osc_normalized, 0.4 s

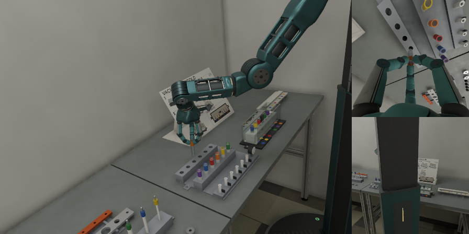R 539 -40 138, 0 0 -100, 19 98 0, 10, tips 0 -12 152, 12 7 152, -12 7 152. Base. Camera 539 899 674, 5 -91 -41, -99 2 -15

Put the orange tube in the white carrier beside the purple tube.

[-0.356, -0.265, 0.163, 0.000, 0.000, 0.000, 1.00, 0.000, 0.000, 0.000, 0.000, 0.000, 0.000, 0.000, 0.000, 0.000, 0.000, 0.000, 0.000]
